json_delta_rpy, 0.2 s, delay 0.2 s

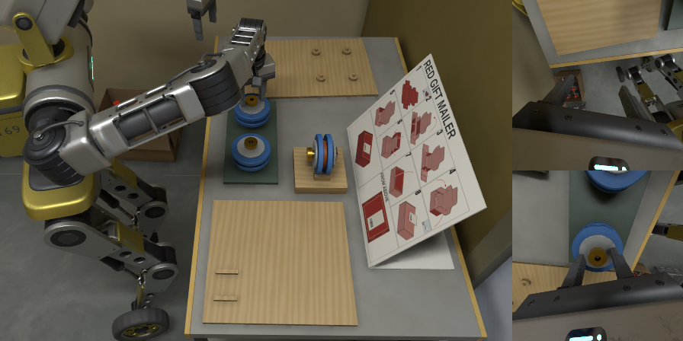R 469 45 93, 0 0 -100, -99 -13 0, 46. L 400 322 141, 0 0 -100, -58 -82 0, 83. Base. Camera 269 -777 909, 15 58 -80, 97 -25 0

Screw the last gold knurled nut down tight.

{"right": {"position": {"x": -6.0, "y": -8.8, "z": 39.1}, "rotation": {"roll": 0.1, "pitch": 0.0, "yaw": 6.9}}}
